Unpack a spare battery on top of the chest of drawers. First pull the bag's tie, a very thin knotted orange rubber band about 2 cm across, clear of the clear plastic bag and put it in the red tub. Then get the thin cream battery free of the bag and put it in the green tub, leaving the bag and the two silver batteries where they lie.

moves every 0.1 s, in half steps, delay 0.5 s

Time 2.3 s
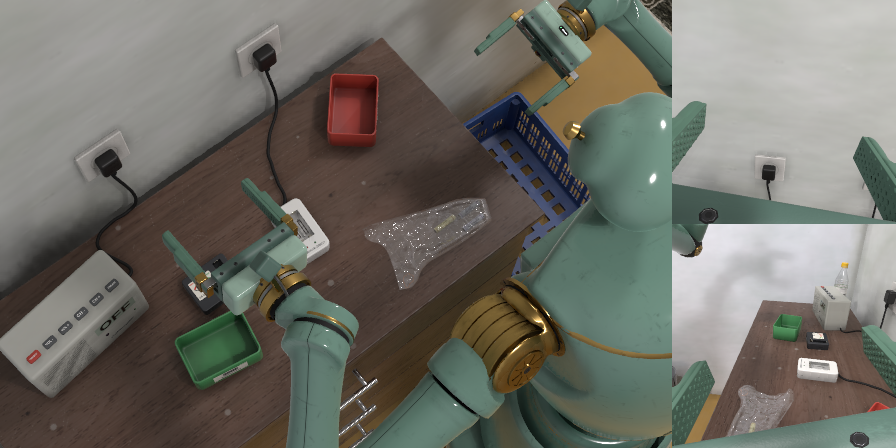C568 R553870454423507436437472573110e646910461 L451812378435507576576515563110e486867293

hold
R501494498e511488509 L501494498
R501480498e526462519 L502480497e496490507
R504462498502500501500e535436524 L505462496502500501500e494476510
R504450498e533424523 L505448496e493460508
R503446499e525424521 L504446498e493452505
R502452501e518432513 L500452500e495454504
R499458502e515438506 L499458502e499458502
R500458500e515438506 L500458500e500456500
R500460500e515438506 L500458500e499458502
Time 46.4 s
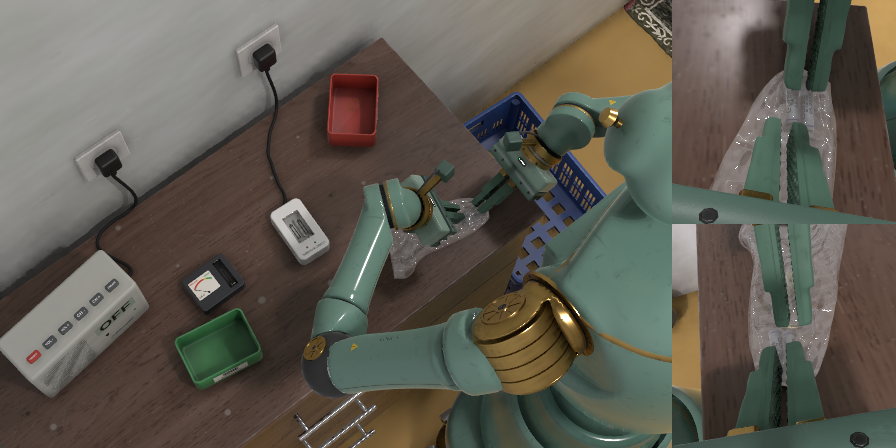C568 R548933429433561458447500585006e656889453 L539936426556578526543500409007e488876345

hold
hold
hold
hold
hold
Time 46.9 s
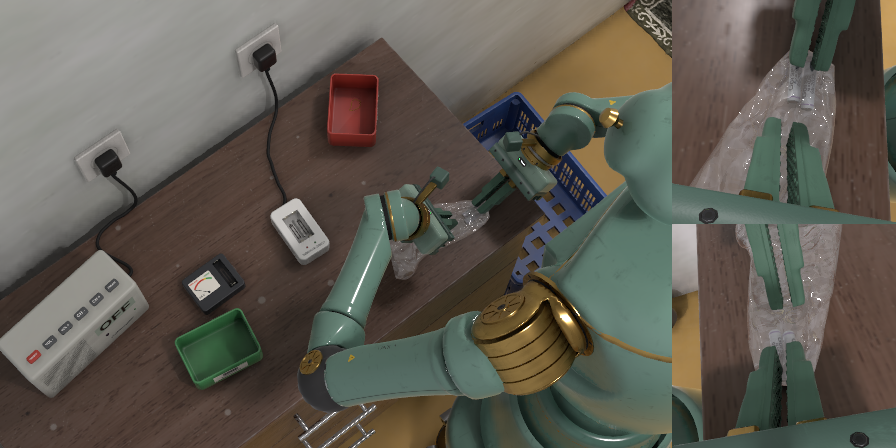C568 R548933429433561458447500585006e656889453 L536935423551580530551500414007e487875340

hold
hold
hold
hold
hold
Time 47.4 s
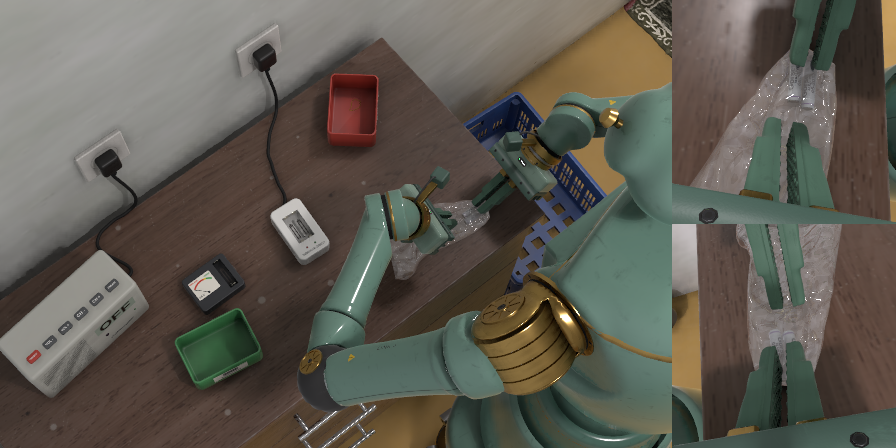C568 R548933429433561458447500585006e656889453 L536935423551581530551500414007e487875340

hold
hold
hold
hold
hold
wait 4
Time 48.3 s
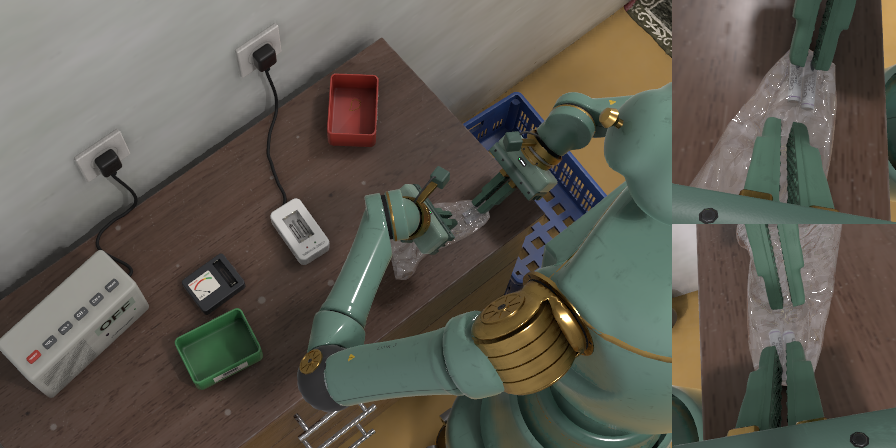C568 R548933429433561458447500585006e656889453 L536935423551581530551500414007e487875340

hold
hold
hold
hold
hold
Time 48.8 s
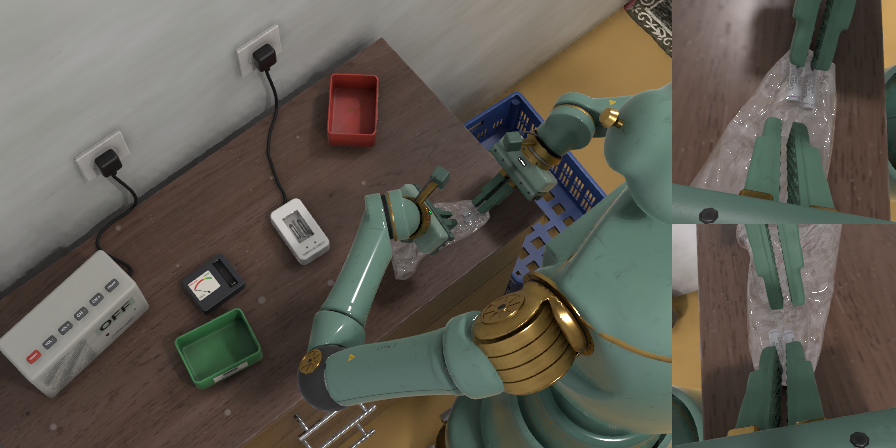C568 R548933429433561458447500585006e656889453 L536935423551581530551500414007e487875340

hold
hold
hold
hold
hold
hold
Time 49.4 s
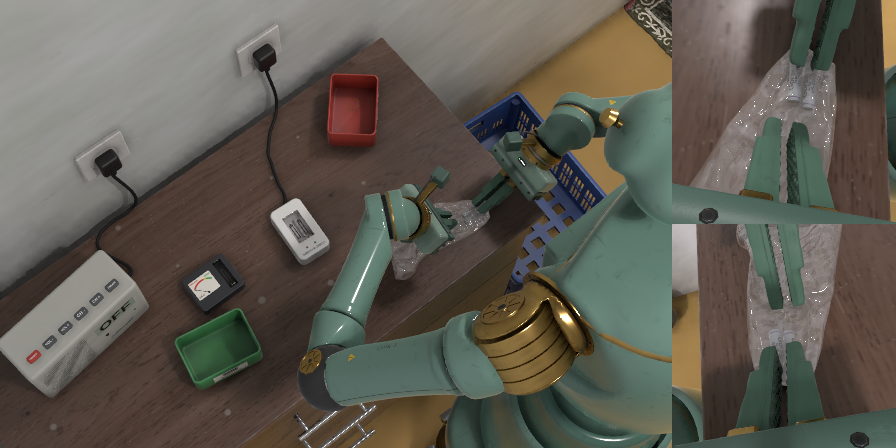C568 R548933429433561458447500585006e656889453 L536935423551581530551500414007e487875340

hold
hold
hold
hold
hold
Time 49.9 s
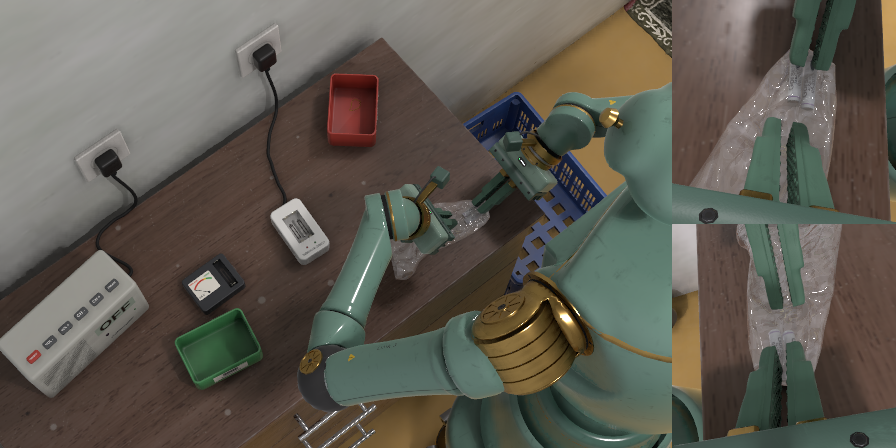C568 R548933429433561458447500585006e656889453 L536935423551581530551500414007e487875340

hold
hold
hold
hold
hold
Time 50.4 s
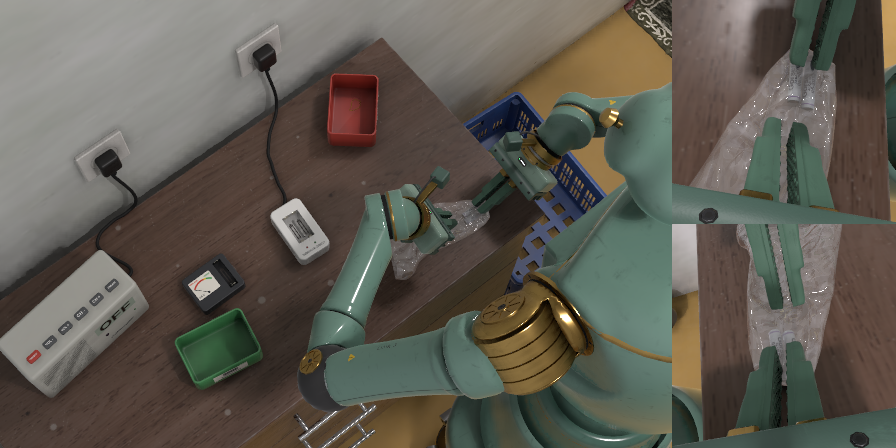C568 R548933429433561458447500585006e656889453 L536935423551581530551500414007e487875340

hold
hold
hold
hold
hold
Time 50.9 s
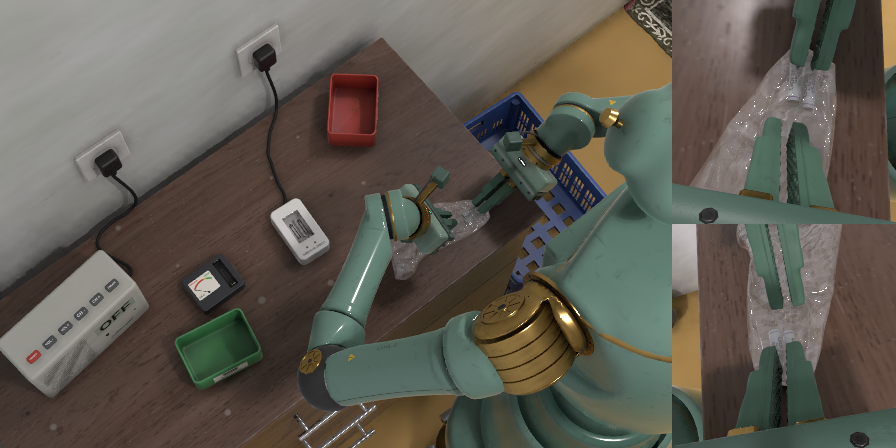C568 R548933429433561458447500585006e656889453 L536935423551581530551500414007e487875340

hold
hold
hold
hold
hold
hold
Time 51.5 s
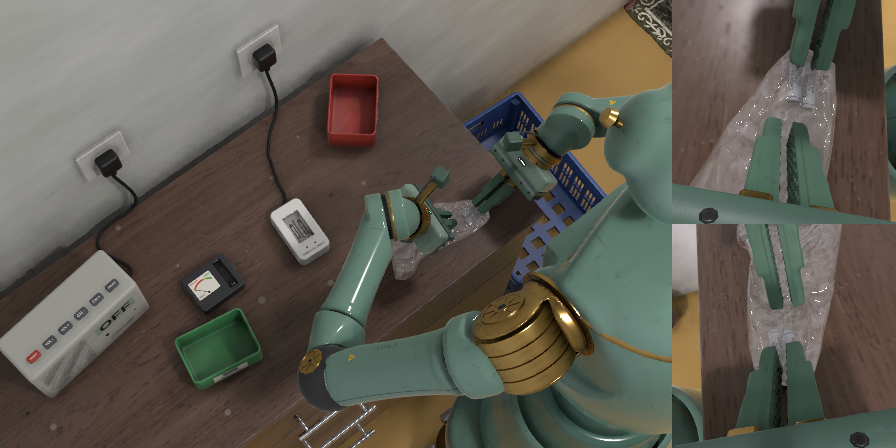C568 R548933429433561458447500585006e656889453 L536935423551581530551500414007e487875340

hold
hold
hold
hold
L497500501500492500500
